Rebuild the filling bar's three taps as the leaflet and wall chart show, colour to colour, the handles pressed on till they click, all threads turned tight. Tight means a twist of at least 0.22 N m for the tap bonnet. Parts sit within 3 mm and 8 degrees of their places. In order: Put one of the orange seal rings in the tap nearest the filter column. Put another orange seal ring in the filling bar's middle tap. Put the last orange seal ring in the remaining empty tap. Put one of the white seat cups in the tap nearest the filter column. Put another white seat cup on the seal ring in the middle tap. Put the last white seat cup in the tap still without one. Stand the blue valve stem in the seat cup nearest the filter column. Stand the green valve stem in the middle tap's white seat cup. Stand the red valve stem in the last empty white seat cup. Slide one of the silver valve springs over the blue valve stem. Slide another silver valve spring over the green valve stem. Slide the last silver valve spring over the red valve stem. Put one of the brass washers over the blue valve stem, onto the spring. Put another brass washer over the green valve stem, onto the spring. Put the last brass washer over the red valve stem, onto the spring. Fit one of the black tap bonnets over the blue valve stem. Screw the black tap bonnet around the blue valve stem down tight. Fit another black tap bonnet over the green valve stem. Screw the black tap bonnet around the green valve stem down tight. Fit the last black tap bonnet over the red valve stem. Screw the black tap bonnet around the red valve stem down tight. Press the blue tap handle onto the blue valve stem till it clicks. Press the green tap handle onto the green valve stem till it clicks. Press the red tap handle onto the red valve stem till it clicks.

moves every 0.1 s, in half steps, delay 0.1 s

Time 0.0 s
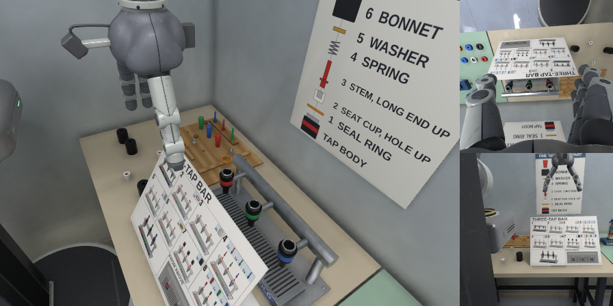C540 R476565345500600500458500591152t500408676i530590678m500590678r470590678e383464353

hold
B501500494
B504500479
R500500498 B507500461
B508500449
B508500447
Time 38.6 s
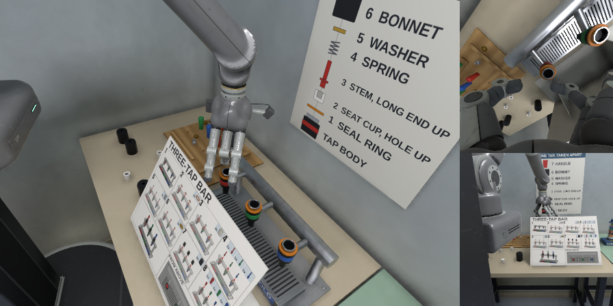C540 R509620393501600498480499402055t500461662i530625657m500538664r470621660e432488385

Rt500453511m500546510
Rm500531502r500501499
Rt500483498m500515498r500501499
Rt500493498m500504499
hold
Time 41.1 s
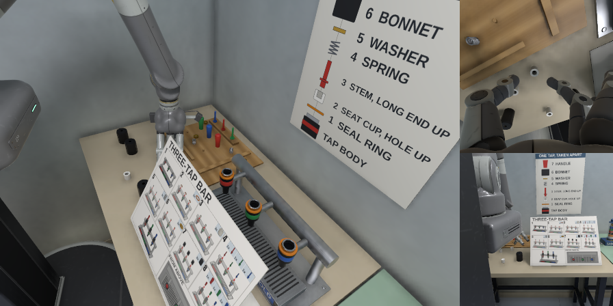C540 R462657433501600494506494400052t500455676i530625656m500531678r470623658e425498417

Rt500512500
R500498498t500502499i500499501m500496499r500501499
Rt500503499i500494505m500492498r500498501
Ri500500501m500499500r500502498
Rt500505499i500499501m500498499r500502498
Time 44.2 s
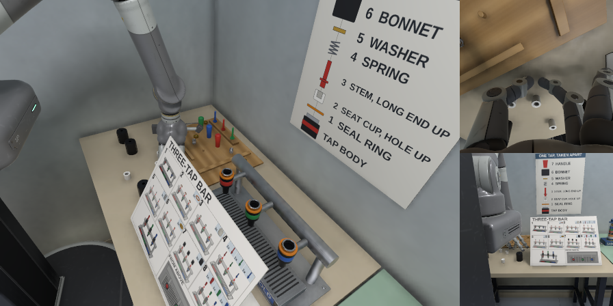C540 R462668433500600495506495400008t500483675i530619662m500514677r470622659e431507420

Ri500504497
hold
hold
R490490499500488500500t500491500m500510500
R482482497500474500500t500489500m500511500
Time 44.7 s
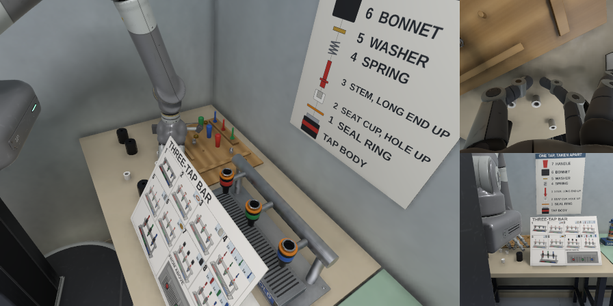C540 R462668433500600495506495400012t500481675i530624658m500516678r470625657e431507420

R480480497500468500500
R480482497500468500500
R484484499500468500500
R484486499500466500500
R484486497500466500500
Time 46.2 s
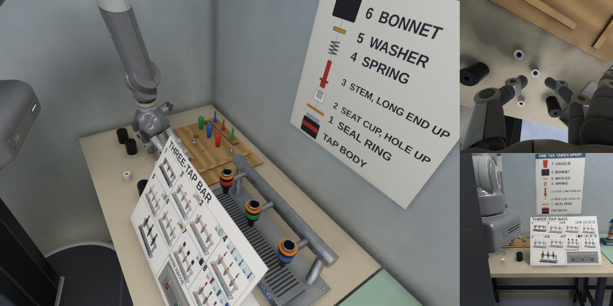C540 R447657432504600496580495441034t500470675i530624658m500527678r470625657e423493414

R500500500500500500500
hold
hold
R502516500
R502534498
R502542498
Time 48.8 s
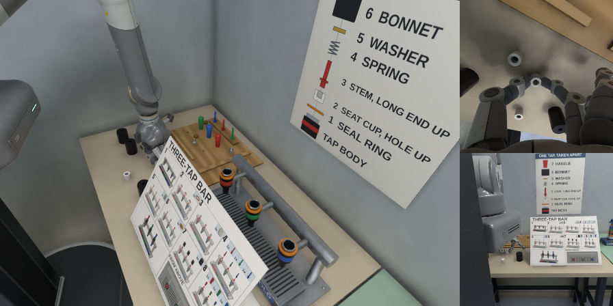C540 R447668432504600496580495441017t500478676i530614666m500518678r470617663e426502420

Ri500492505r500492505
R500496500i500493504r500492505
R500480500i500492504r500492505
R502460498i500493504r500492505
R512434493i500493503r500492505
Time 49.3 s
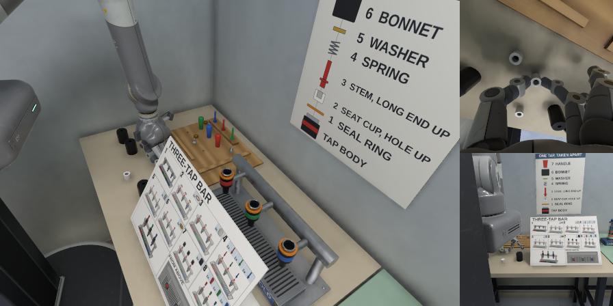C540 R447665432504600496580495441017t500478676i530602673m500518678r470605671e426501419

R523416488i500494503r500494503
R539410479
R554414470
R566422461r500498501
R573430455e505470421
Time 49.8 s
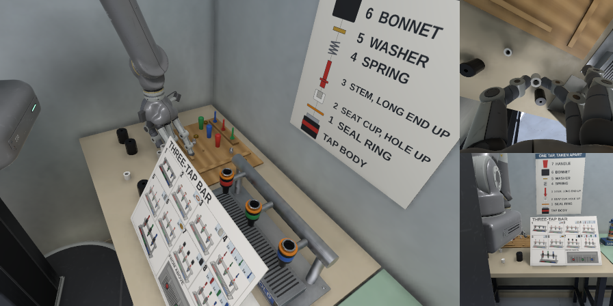C540 R457642426505600497580494441017t500478676i530595676m500518678r470597675e421485402

R579440450
R584448446
R582456442
R582460438
R582466434
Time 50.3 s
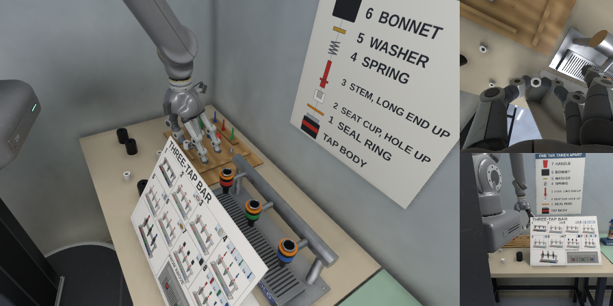C540 R479627411504600497580495441017t500478676i530595676m500518678r470596676e423480384

R582470432
R579474428
R579476424
R577480423
R575484421
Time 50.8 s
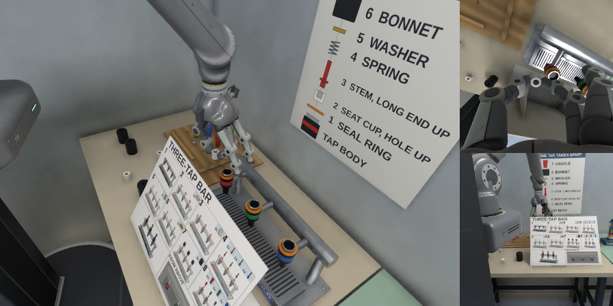C540 R502619391504600497580495441017t500478676i530595676m500518678r470596676e428483373

R570488417e527524458
R568488415e527528456
R566490411
R564494411
R562496410
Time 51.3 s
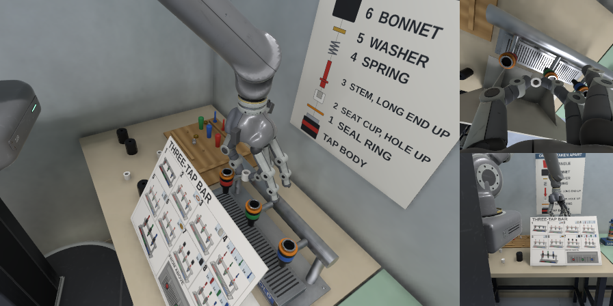C540 R521616368504600497580495441017t500478676i530595676m500518678r470596676e436490362

R558500408
R554502404
R552506404
R548512408
R540516417
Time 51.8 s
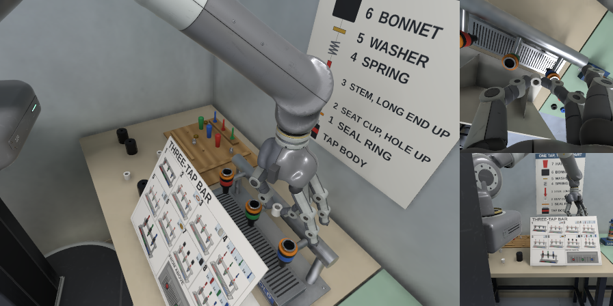C540 R537616341504600497580495441017t500478676i530595676m500518678r470596676e445502351

R528518440
R516518465
R507512487
R502504498
hold
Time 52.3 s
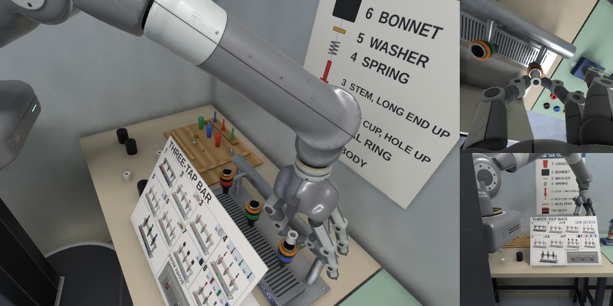C540 R542621330504600497580495441017t500478676i530595676m500518678r470596676e450512345

hold
hold
R498508500
R498516500502500500500
R498520500
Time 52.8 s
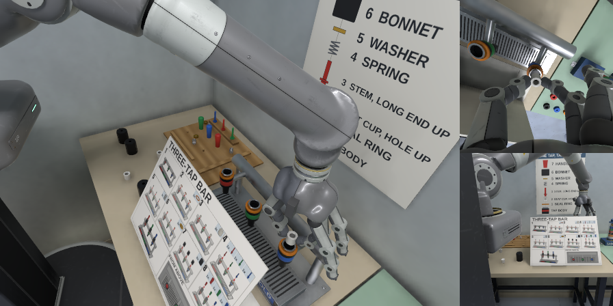C540 R542622330504600497580495441017t500478676i530595676m500518678r470596676e450512345

R500520498
R500518500
R500514500
R500508500
hold
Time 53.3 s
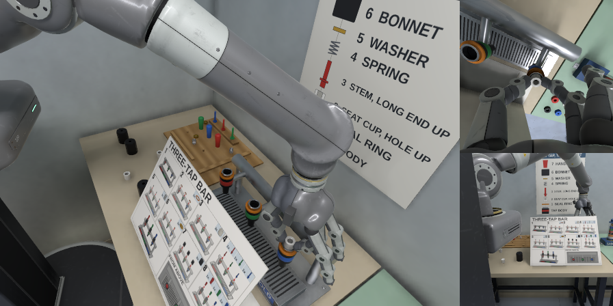C540 R542627330504600497580495441017t500478676i530595676m500518678r470596676e451515344

hold
Rt500506498m500493498
Rt500502499m500497499
Rt500499500m500501500
Rt500498500m500502500
Rt500496500m500503500
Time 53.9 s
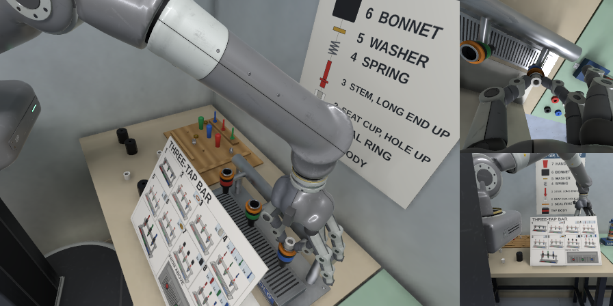C540 R542627330504600498580495441019t500477676i530595676m500520678r470596676e451515344

Rt500495500m500504500
Rt500495500i500514492m500505500r500514492
Ri500517491r500517490
Ri500517490m500503500r500516490
Ri500516489r500516489
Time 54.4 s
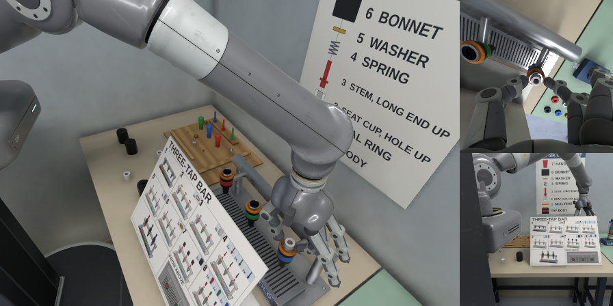C540 R542627330504600497580495441030t500472676i530609669m500525678r470609669e451515344

R500496500t500499500i500512491m500502500r500513490
R500482500t500499500i500509492e496494494
R496464502i500505496r500504496e492482495
R485452515i500504497r500505496
R470448536i500503497r500505496
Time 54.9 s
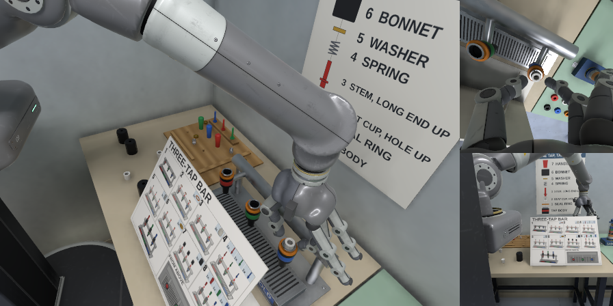C540 R541621330504600497580495441033t500471676i530621660m500527678r470620661e449513344

R452460559i500503497r500504496
R439476574500500502500r500501499
R435492581r500502498
R435500581
R433506581r500503497
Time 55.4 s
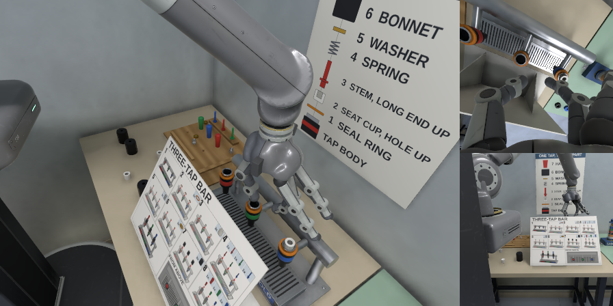C540 R526614348504600497580495441034t500471676i530625657m500527678r470623659e440496351

R431510581
R433514581
R433516581
R433520581e478478530
R433522581
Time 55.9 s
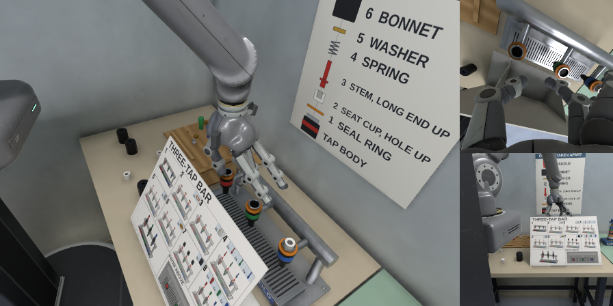C540 R508618371504600497580495441034t500471676i530625657m500527678r470622659e431485362

R435522579
R435524579500500500500
R435526579
R435526579
R437528578
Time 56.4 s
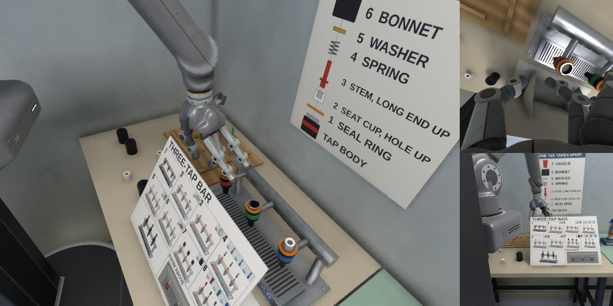C540 R489625393505600497580495440034t500470676i530625657m500527678r470622659e426481372

R437530576
R435532577
R435532577
R437534577e496510552
R437536577e496514554
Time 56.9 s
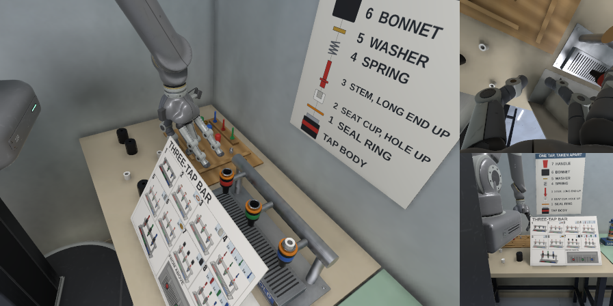C540 R472633415504600497580495440034t500470676i530625657m500527678r470622659e423481387

R437538577e494518563
R439540574e491520567
R441544574e491526569
R441546572e489530571
R446550564e489534571
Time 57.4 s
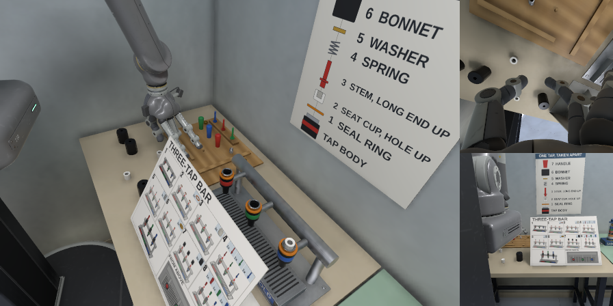C540 R454645436504600497580495440034t500470676i530625657m500527678r470622659e421487405

R456550553e490536563
R470542534e495532546
R487530515e500524528
R496516504500500498500e503512512
Re502504502
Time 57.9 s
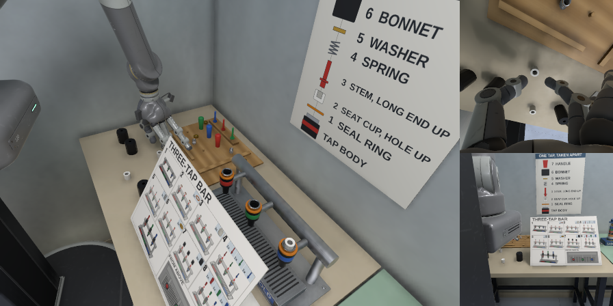C540 R446656446504600496580494440034t500470676i530625657m500527678r470622659e419495420

hold
hold
R500500500
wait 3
R500516500
R500534500500500502500
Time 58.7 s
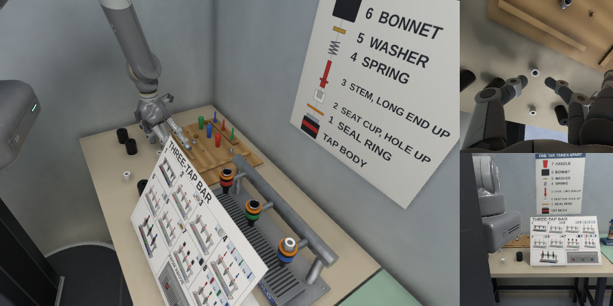C540 R446657446505600496580494440034t500470676i530625657m500527678r470622659e420496420

R502542500
R502540500
R498530498
R498520498
hold
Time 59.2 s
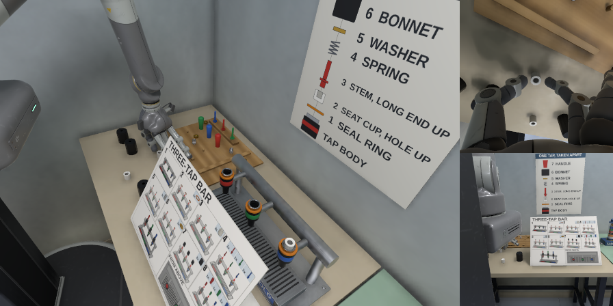C540 R446666446504600496580495441034t500470676i530625657m500527678r470622659e423504425

R502502500
hold
R500500500t500509500m500491500r500503498
Rt500502499m500497499
Rt500505499i500496504m500493498r500499500
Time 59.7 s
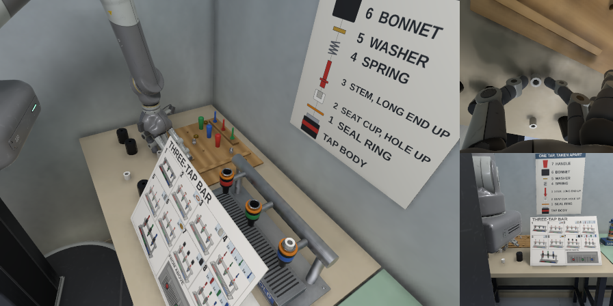C540 R446668446504600496580495440027t500474676i530625657m500524678r470623658e423505425

Rt500505500i500501500m500495500r500501499
Rt500504501m500497501
Rt500504500i500501499m500497501
Rt500501499m500498499
Rt500503498i500498502m500493497r500495504
Rt500506497i500494505m500489495r500493506
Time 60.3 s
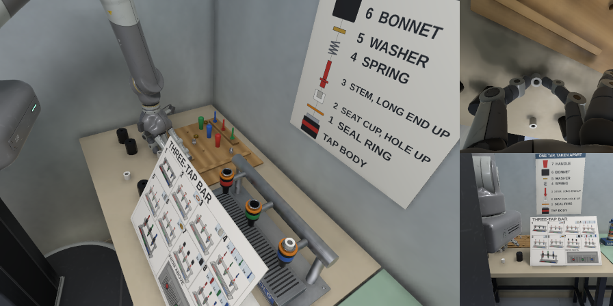C540 R446668446504600496580495440019t500478676i530623658m500520678r470625657e423504425

Ri500491507r500493506
Rt500507498i500491507m500490497r500492506
Ri500492506m500490497r500492506
Ri500492505r500492506
Ri500492505r500492505
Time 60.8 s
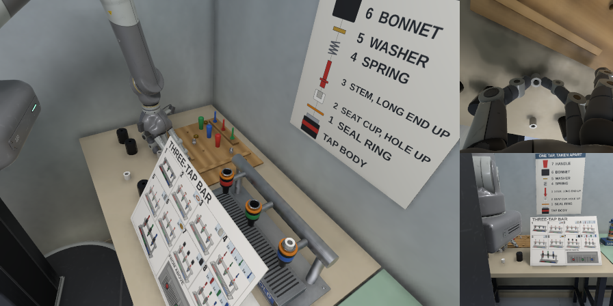C540 R446668446504600496580495440017t500478675i530613666m500519677r470614665e423505425

Ri500493504r500492505
R502490498i500492504r500492505
R504474496i500493504r500492505
R511456485500498500500i500494503r500494503
R524438472i500494503r500497501
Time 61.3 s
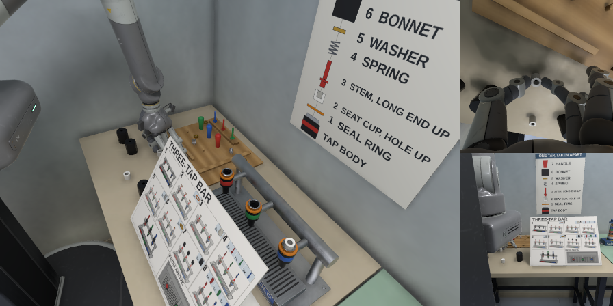C540 R446665446504600496580495440017t500478675i530601673m500519677r470602673e423502424

R535426459500498500500
R545422449500496500500r500497501
R550424444
R552430440500496502500
R556436436
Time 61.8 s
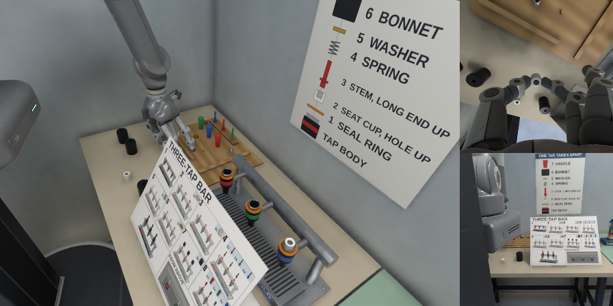C540 R457645434505600497582494443017t500478675i530596676m500519677r470597675e422488405

R561442432498496502500
R563448431498496502500
R563454429500496500500
R565460427500494500500
R567464423
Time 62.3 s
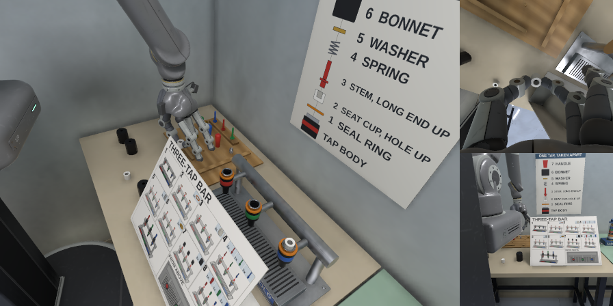C540 R473629415504600497584495446017t500478675i530595676m500519677r470596676e422480386

R569468423500496500500e512500445
R569472423500494500500e517504449
R569478421498496500500e519510457
R571482423498496500500
R571484421500496500500
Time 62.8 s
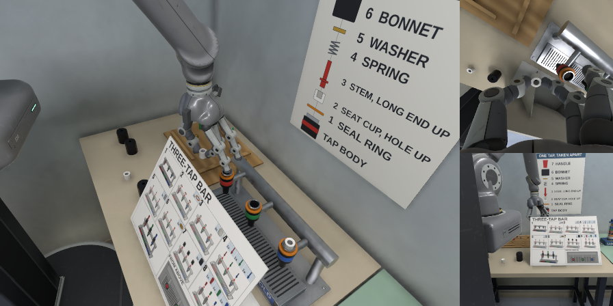C540 R492621394504600497587495450017t500478675i530595676m500519677r470596676e426480371

R571488419500496500500
R571494419500496500500
R571496421500496498500
R569500423
R565504427498498500500
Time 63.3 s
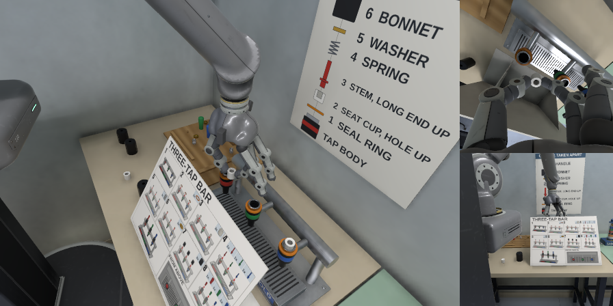C540 R512618372504600498589496454017t500478675i530595676m500519677r470596676e433487360

R554508440498498500500
R537512459500498498500
R519510479
R505504492
hold
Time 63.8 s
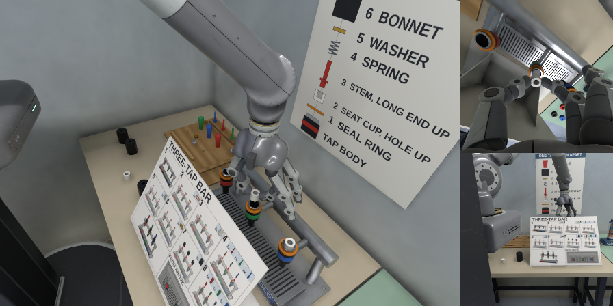C540 R525620357504600498590496456017t500478675i530595676m500519677r470596676e441496354

hold
hold
hold
R500508502
R500516502502500498500
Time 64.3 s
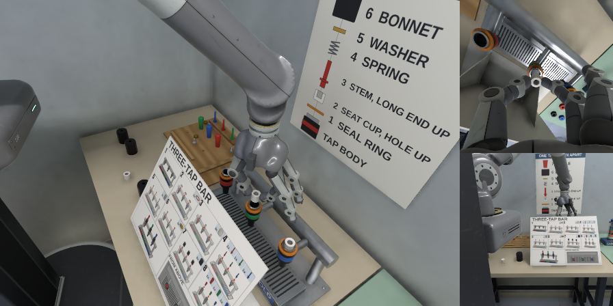C540 R525621357504600497589495456017t500478675i530595676m500519677r470596676e440496354

R500520500
R500520498
R498518500
R500516502
hold
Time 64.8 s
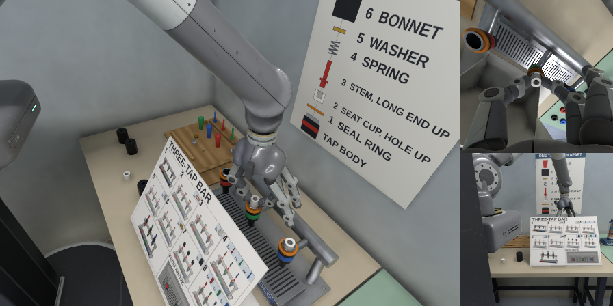C540 R525626358505600498589495456017t500478675i530595676m500519677r470596676e442498354

R500502500
hold
hold
Rt500503499m500494498
Rt500499500m500499500
Rt500498500m500502500
